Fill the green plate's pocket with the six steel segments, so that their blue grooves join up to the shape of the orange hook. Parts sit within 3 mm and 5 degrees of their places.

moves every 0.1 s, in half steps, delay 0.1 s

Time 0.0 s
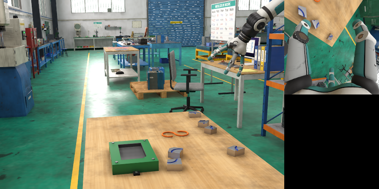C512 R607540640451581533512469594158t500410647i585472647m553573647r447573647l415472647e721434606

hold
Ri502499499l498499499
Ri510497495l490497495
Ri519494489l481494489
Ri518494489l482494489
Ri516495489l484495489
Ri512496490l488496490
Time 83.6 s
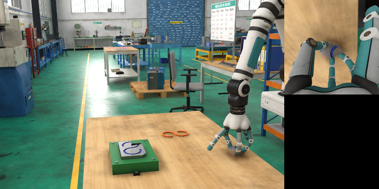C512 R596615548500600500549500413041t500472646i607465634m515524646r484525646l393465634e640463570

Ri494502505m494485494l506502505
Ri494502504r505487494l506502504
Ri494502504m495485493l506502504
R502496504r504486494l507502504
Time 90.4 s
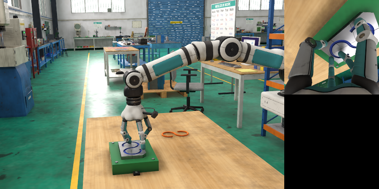C512 R494604553500600501400500496045t500468647i590471645m518523646r482524646l410471644e591514571

R520474499497500515500t500491499i516495491m506509500r494509500l483494490
R530468499496500519500t500490500i515495489m507510501r493510501l486495490
R540460496494500523500t500490500i509497492m507510500r493510500
R549450493494500523500i504498496m505507500r495507500l493498494
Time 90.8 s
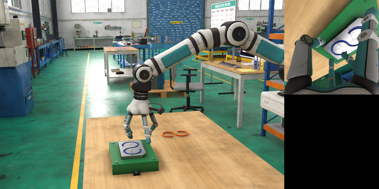C512 R499597552486599497401486496069t500457647i607465634m525534647r475534647l393465634e600495572

R557438492494500523500i504499497
R566430490493500520500
R571426489494500518500
R565432492496500517500i503499497
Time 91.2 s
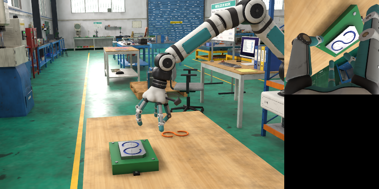C512 R512583550471595493405470497078t500453646i610464632m528538646r472538646l388464629e619475574

R555442492495500514500
R539456493496500509500i502499498
R527470497498500506500
R514486500
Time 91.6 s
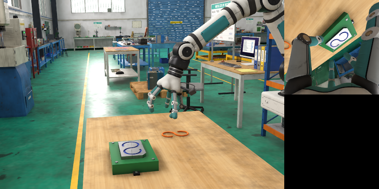C512 R521573548462592491407462498078t500453646i613463629m528538646r472538646l388464629e631466576

hold
hold
hold
hold
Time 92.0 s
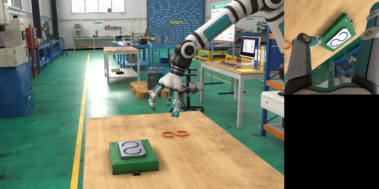C512 R522573548463592491407462498078t500453646i613463629m528538646r472538646l388464629e632466576

hold
hold
hold
hold
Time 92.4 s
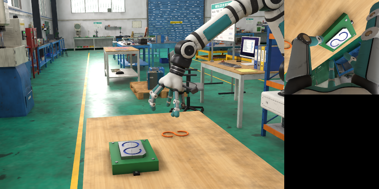C512 R522573548463592491407462498078t500453646i613463629m528538646r472538646l388464629e632466576

hold
hold
hold
hold
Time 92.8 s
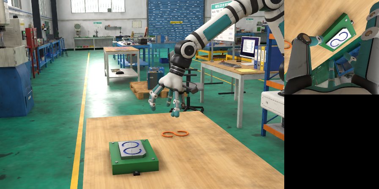C512 R522573548463592491407462498078t500453646i613463629m528538646r472538646l388464629e632466576

done
